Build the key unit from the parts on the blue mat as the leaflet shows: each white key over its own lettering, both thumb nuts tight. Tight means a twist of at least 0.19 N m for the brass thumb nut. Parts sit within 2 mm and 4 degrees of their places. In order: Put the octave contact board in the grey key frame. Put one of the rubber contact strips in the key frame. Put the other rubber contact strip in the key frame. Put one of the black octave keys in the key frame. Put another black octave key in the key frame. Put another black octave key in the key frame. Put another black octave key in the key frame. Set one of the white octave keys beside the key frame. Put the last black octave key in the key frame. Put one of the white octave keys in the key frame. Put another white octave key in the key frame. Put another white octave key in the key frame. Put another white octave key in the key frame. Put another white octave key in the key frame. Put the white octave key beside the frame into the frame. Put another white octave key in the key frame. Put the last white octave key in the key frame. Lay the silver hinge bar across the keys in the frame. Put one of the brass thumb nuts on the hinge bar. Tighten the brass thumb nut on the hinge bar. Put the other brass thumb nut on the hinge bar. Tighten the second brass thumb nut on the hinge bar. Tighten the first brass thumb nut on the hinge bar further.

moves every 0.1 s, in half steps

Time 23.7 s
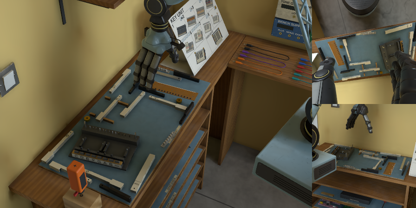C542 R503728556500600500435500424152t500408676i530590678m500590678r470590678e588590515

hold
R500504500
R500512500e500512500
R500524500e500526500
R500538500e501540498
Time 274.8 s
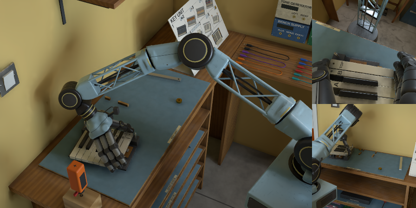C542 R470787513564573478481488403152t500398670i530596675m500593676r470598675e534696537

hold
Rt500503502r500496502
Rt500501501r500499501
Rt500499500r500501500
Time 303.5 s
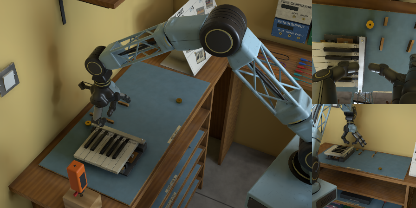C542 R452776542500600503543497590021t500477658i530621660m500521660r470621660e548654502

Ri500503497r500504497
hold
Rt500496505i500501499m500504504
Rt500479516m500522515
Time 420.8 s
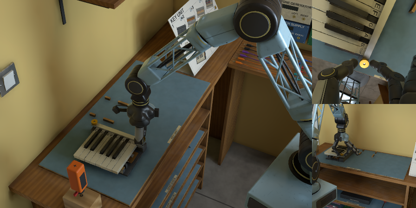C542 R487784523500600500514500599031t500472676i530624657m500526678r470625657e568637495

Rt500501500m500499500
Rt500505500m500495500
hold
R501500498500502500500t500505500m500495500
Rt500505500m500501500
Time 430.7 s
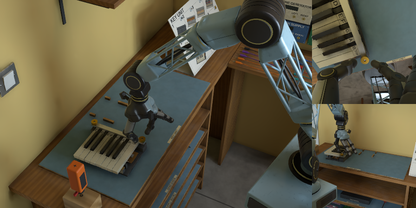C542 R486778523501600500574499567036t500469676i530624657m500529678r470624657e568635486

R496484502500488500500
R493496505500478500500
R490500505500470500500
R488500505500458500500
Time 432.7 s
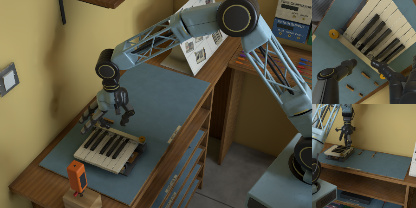C542 R461776535501600500403501476036t500469676i530624657m500529678r470624657e560650520

R467502517500402500500
R468502515500404500500
R467502517499406502500
R467500517499404502500
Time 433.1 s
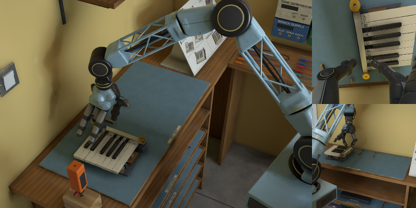C542 R453777539501600500447500415036t500469676i530624657m500529678r470624657e558657530

R467500517500404500500
R468500515500404500500
R468502515500406500500
R468502515499408502500
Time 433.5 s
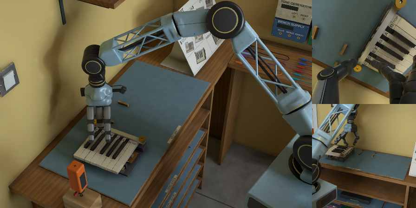C542 R447777542501600500511500401036t500469676i530624657m500529678r470624657e555666538

R468500515499410502500
R471500515500416500500
R474500512500422500500e488542526
R478502510500434500500
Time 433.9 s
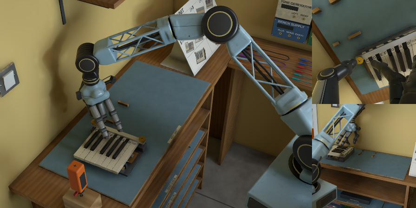C542 R441777544501600499564499423036t500469676i530624657m500529678r470624657e552674543

R482506511500444500500
R485516508500456500500
R489528504499466502500
R493532502499478502500
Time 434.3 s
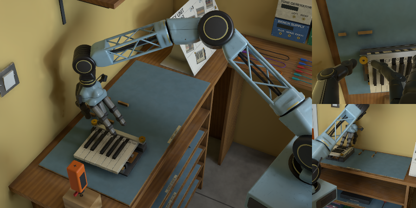C542 R439781546501600499583498445036t500469676i530624657m500529678r470624657e550681546

R497526503502488501500
hold
hold
hold
hold
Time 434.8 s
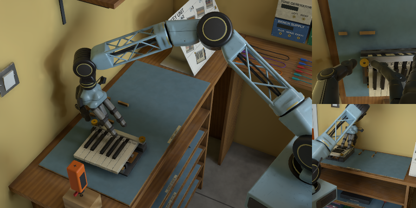C542 R438783546501600500585499447036t500469676i530624657m500529678r470624657e549682547

R500500500
Rt500504500m500497500
Rt500506500m500493500
R499500502499502502500m500490500
R499500502499506502500t500506500m500495500
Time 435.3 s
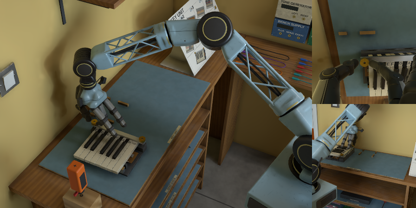C542 R438783546501600499585499447025t500474676i530624657m500523678r470624657e549682547

R499500502500510500500t500506500m500501500
R499502502500512500500t500503499i500499501m500496498r500499501
R499500502500522500500t500504498i500494505m500491497r500495505
R500498503500536500500t500505497i500493506m500487496r500493506
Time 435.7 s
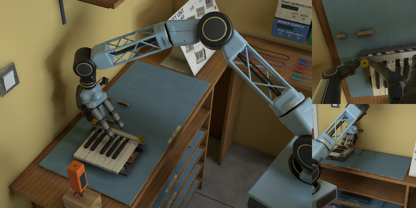C542 R438783546501600499577499437021t500478675i530621660m500523678r470622659e549682546

R499498502500554500500i500492506r500492506
R500498503500574500500i500492506m500487496r500492506
R500498503500590500500i500492506r500492506
R502498501500596500500t500504499i500492505r500492505
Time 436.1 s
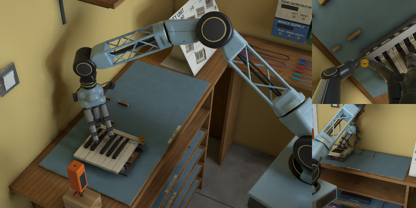C542 R438783547501600499543499410020t500479675i530613666m500523678r470614666e548679543

R500498503502596501500i500492505r500492505e496480478
R500498503500596500500i500492505r500492505
R500498503500596500500i500492505r500492505
R503498503500596500500i500492505r500492505
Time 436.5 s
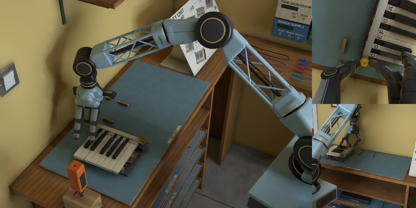C542 R438783547500600499470499405019t500479675i530602673m500521678r470602673e547675538

R504498501501596498500i500493503r500494503
R503500503500596500500
R503500503500596500500i500497501
R503500503500594500500i500498501r500498501
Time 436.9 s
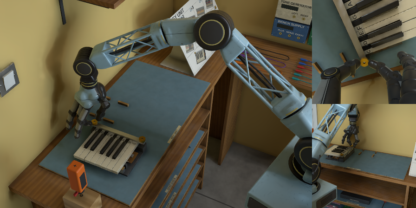C542 R439782547500600499418499443019t500479675i530596675m500521678r470597675e546671531

R503500503498576499500r500498501
R502500501498540499500
R503502500500512500500
R503502500
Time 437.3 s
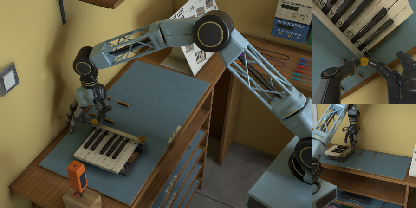C542 R439782547499600499406499466019t500479675i530595676m500521677r470596676e545670528

hold
Rt500504499m500491497r500499500
R503500497501494498500t500501499m500497499
R503500497501482498500t500499500m500501500r500501500
R503496497500454500500r500501500
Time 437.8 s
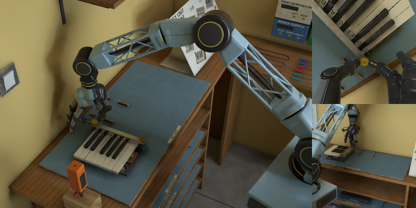C542 R439782547500600500407500464020t500478675i530595676m500522678r470595676e545670528

R503494497498428499500t500499500e511512530
R501494498500412500500t500498500m500501500
R497498500500410500500t500496500m500503500
R498500499500410500500t500494500i500512494m500504500r500512493
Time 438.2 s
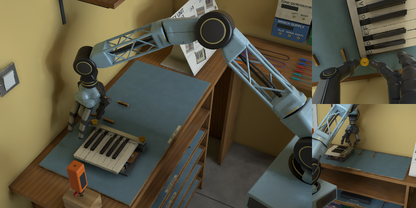C542 R439781546500600500441500419024t500476675i530595676m500524678r470596676e547672534

R498500499500412500500t500494501i500517491r500520488
R498500499500410500500i500520488m500502500r500520487
R498498499500410500500i500516489r500515489
R500500500500410500500i500513490m500501500r500510492
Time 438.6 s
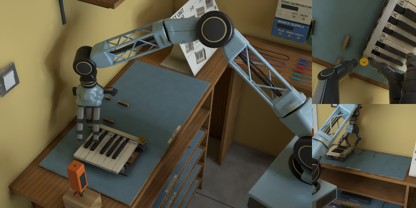C542 R439781546500600500492500400032t500471676i530613666m500527678r470615665e548675539

R500502500500412500500t500499500i500509493r500507494
R500502500500412500500r500505496
R498506499500412500500i500502498
R498508499500410500500e502528528
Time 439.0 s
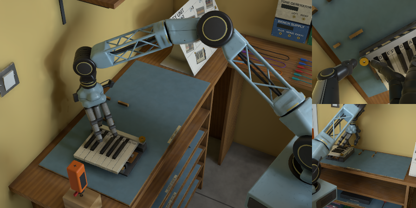C542 R438782546501600500558499419034t500470676i530623658m500528678r470625657e549679544

R500506500500416500500i500502498e504528530
R500504500500446500500
R500502500500478500500i500504496
hold
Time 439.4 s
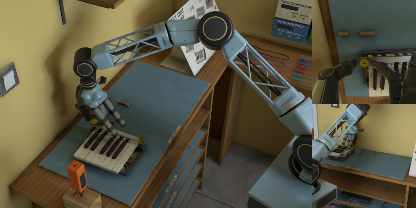C542 R438783546501600500586499448034t500470676i530622659m500528678r470625657e549682548

hold
Ri500504496
R500500500500502500500t500503500i500503497m500497500
Rt500505500m500496500
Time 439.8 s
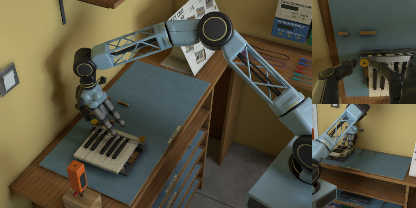C542 R438783546501600500585499448032t500471676i530622660m500527678r470625657e549682548

R498500499500504500500m500496500
R500500500500506500500t500505500m500496500
R500500500500508500500t500505500m500496500
R500498503500512500500m500496500
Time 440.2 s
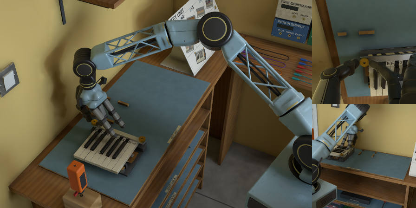C542 R438783546501600500583499444023t500477676i530621660m500523678r470625657e549682547

R499498502500522500500t500501500m500499500
R500500503500536500500t500502499i500502498m500495498r500498502
R500500503500554500500t500505498i500499501m500490497r500494505
R500498503502574501500t500506498i500494505m500488496r500493506
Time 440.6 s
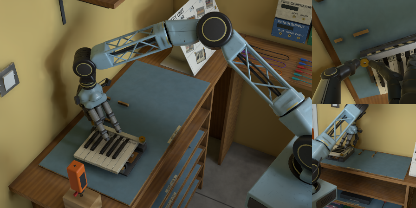C542 R438783546501600499568499427021t500478675i530620661m500522678r470623659e549681545

R502498501502590501500i500492506r500493506
R502498501500594500500t500505498i500492506m500487496r500492506
R500498503500596500500t500506498i500494505r500492506
R503500503500596500500i500494504m500488496r500492506
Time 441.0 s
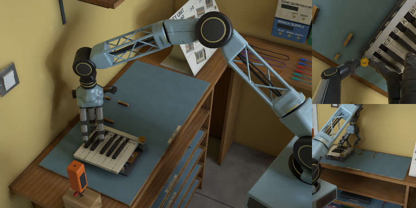C542 R438783546500600500503500400019t500479675i530611668m500521678r470612667e548676540

R503500503500596500500i500496503r500492505
R503500503500594500500e496486478
R503502503500594500500r500497502
R503502503500594500500r500496502
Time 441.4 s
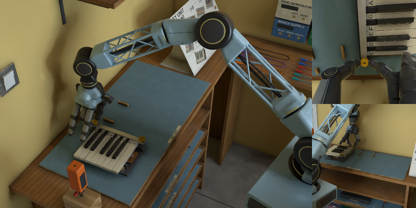C542 R439783547500600499441499419019t500479675i530607671m500522678r470606671e547673535

R502500501500596500500
R502502501498596499500
R503502500498576499500r500497501
R502502501500540500500r500496502
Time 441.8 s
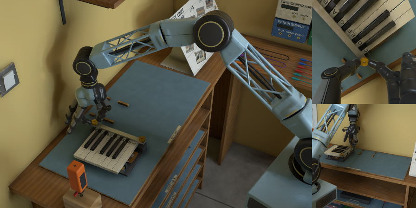C542 R439782547500600499406500465018t500480675i530607671m500521677r470600674e545670529

hold
Rr500496502
hold
Rt500503499m500492497r500499500
R503504500500494500500t500501499m500497499r500501500
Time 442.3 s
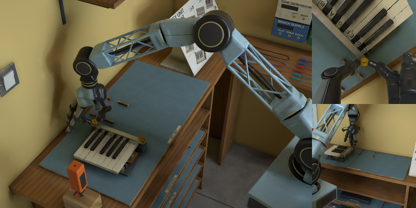C542 R439782547500600499406499466018t500480675i530607671m500521677r470596676e545670528

R503504500500482500500t500499500m500501500r500502499
R500502500500454500500
R498502499500426497500t500499500
R498502499501408498500t500498500m500501500
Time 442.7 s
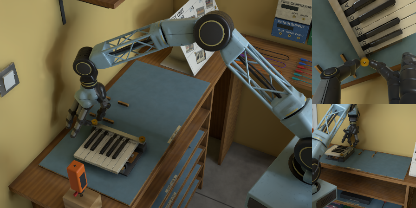C542 R439782547500600499424500435022t500478675i530607671m500523678r470598675e546671531

R497504497500404500500t500497500m500502500
R500506497499406502500t500494500i500506496m500505500r500509495
R498510499500412500500t500492500i500507495m500505500r500516490e507522535
R500506500500444500500t500494501i500513490m500503501r500516490e505516525
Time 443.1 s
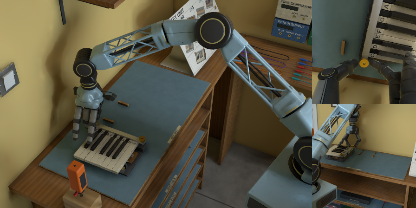C542 R439784546500600500477500403033t500472675i530612668m500528678r470609669e547675537

R500502500500476500500t500497501r500516489
Ri500509493r500512491
Rm500499500r500508493
R500500500t500501500i500505495r500504496
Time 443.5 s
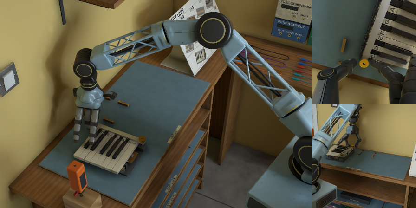C542 R439784546500600499481500402035t500470676i530621660m500528678r470622659e547676538

Rt500503500m500496500r500503498
R499500502500502500500t500505500m500494500
Rt500505500m500494500
Rt500505500m500494500
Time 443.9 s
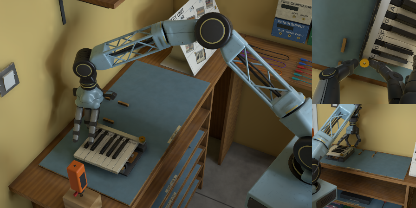C542 R438784547500600499480500402025t500474676i530624657m500523679r470625657e547676538

R502500501t500505500m500494500
R502500501500502500500t500505500m500499499
R502500504t500501500m500497499
Rt500507497i500497503m500484494r500497503
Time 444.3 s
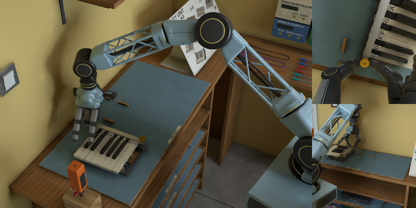C542 R438784547500600499480499402022t500477676i530624657m500523679r470625657e547676538

Rt500515494i500494505m500471488r500493506
R502500501500502500500t500521490i500493506m500462481r500493506
R502498501500504500500t500520491i500492506m500464482r500492506
R503498503500506500500t500520491i500492506m500464482r500492506
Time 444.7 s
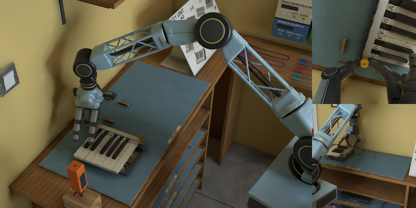C542 R438784547500600499478499403018t500479675i530616664m500520678r470616664e547676538

R503498503500512500500i500492506r500492506
R503498503500522500500i500492505r500492505
R503498503500532500500i500492505r500492505
R503496503500542500500i500492505r500492505
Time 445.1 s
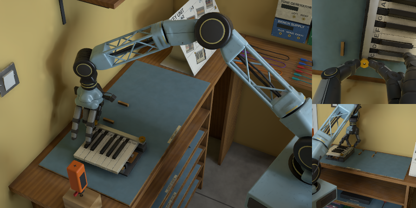C542 R439784547500600499465499406017t500479675i530608669m500520678r470607670e547675537

R503498503500548500500i500492505r500492505
R502498504501550498500i500492504
R503498503501550498500i500493503r500497501
R503498503501548498500
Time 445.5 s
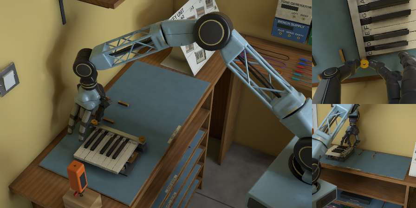C542 R439784546500600499434499425017t500479675i530597675m500520678r470599675e546673534

R503498503502540501500i500497502r500499500
R502498504502526501500i500498501r500496501
R502498504500514500500
hold
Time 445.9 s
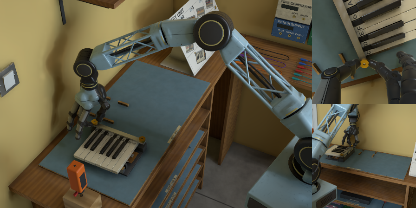C542 R439784546500600499423499436017t500479675i530595676m500520678r470595676e546672532

hold
Rt500515494m500472488r500499501
Rt500505498m500490497r500500501
Rt500499500m500500501r500501500
Rm500500499r500500499
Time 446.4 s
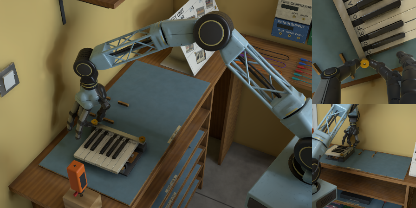C542 R439784547500600499423499436021t500478675i530595676m500523679r470596676e546672532

Rt500499500m500500499
Rt500499500m500499499
Rt500497500m500501499
R500498500t500494500i500510495m500504499r500509496
Rt500494501i500519489m500504499r500518491
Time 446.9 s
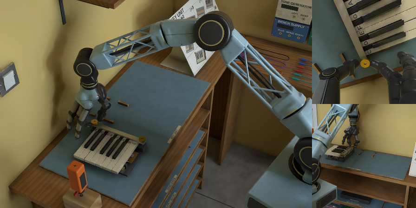C542 R439784547500600499423499437028t500475675i530599674m500526678r470600673e546672532

Rt500495501i500520488r500522487
Ri500519487m500501500r500518488
Ri500513491r500512491
Ri500508494r500507494
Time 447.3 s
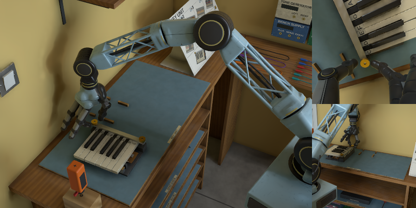C542 R439784547500600499423499437033t500471676i530622659m500528678r470621660e546672532

Rt500499500i500504497r500504497
hold
Ri500501499r500501499
hold
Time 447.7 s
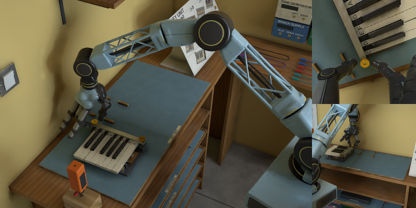C542 R439784547500600499423499437034t500471676i530624658m500528678r470624657e546672532

Rr500500499
R500500500502498501500i500502498r500504496
R500500500502492501500r500505496
R498498499502472501500
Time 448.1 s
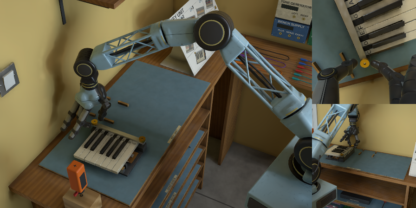C542 R439784547500600500425499434034t500471676i530623659m500528678r470623659e546672532

R498498499500440500500
R497500497500418500500r500501499
R497502497500410500500
R498500499500428500500
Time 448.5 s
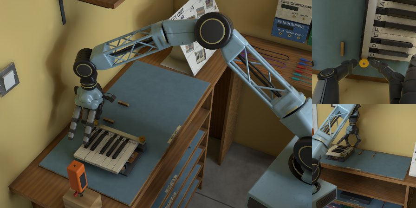C542 R438784546500600499471499404034t500471676i530623659m500528678r470625657e547674536

R500500500500462500500
hold
R500500500500500500500
hold
Rt500502500i500502498m500499500
Rt500505500m500495500
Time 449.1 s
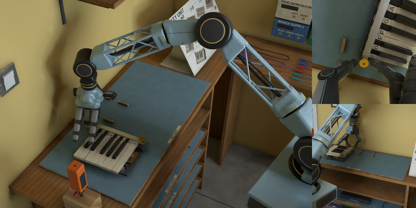C542 R438784546500600499480499402034t500471676i530623659m500528678r470625657e547675537

hold
R500500503t500505500m500495500
Rt500505500m500495500
R502500504500502500500t500505500m500495500
